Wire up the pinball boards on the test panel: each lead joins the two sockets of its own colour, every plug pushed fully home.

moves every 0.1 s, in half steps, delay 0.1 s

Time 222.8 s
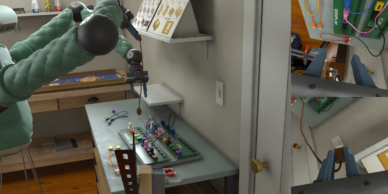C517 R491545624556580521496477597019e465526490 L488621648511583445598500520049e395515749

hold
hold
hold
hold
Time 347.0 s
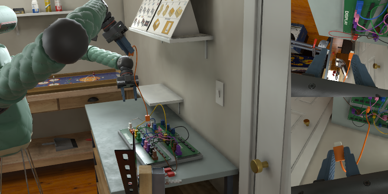C517 R484555593556583507444532577019e447526465 L475625653512573433599499517049e381576781

R514460509513506494500e506498506 L514496456498490499500
R511482506512504496500 L518496449496488499500
R507492505510504497500 L518496451496488501500
R503496503 L511496464497490501500e533492478
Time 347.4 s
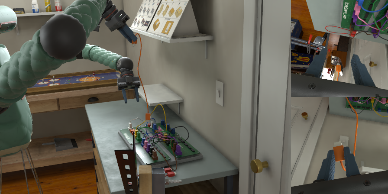C517 R488545595560579512449525582019e446525465 L478625644517572432597499524049e387574777

R501496504503502499500 L506496479498494499500e523492485
R496498505503500499500 L499494491e514504490
hold
R495496502
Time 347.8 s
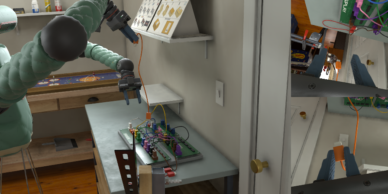C517 R489545596561578514451523584019e447525465 L481625638520571432596500528049e391571774

L497498501
hold
hold
L497498503
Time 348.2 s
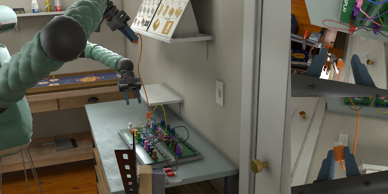C517 R489545596561578514451523584019e447525465 L481625638520571432596500528049e392571774

R495496502
hold
hold
hold
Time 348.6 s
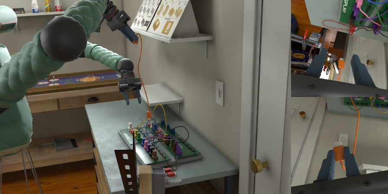C517 R489545596561578514451523584019e447525465 L481625638520571432596500528049e391572774

hold
hold
hold
hold
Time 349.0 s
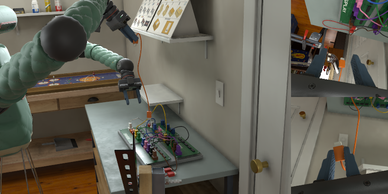C517 R489545596561578514451523584019e447525465 L481625638520571432596500528049e391572774

hold
hold
hold
hold
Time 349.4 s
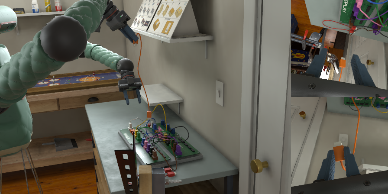C517 R489545596561578514451523584019e447525465 L481625638520571432596500528049e391572774

hold
hold
hold
hold
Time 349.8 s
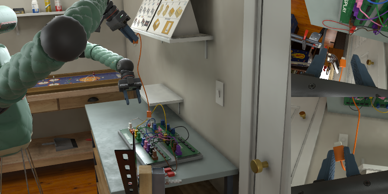C517 R489545596561578514451523584019e447525465 L481625638520571432596500528049e391572774

hold
hold
hold
hold
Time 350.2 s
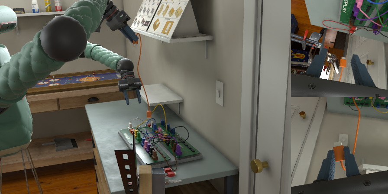C517 R489545596561578514451523584019e447525465 L481625638520571432596500528049e391572774

hold
hold
hold
L505500491500502500500
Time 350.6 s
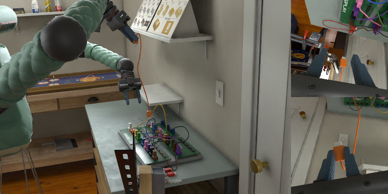C517 R489545596561578514451523584019e447525465 L481625638520571432596500528049e391572774

L514502479500506500500
L526504465500510500500
R497498501 L534506453500514500500
L541508447501518498500
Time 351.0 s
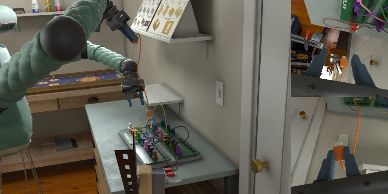C517 R489545596561578514451523584019e447525465 L486627631515571431598500521049e400574768

L542508443500518500500
L541506445500516500500
L537506452501516498500
L526504463499512497500
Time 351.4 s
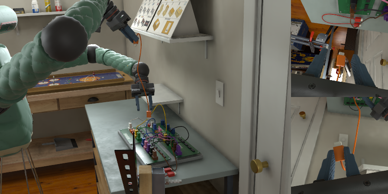C517 R489545596561578514450523584019e447525465 L495629620506571430600501509049e410578759

L517500476498508499500
L506500489
hold
hold
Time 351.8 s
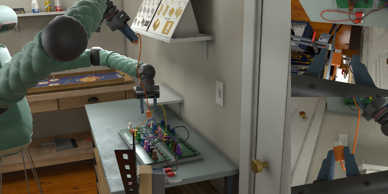C517 R489545596561578514450523584019e447525465 L499630615503571429600500504049e417582752

hold
L497496501
hold
L497496503
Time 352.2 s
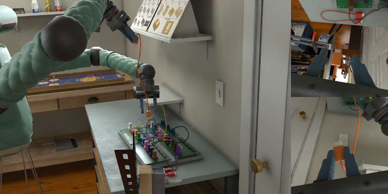C517 R489545596561578514451523584019e447525465 L499630615503571429600500504049e417582752

L497496503
hold
hold
hold
L496498492497500501500
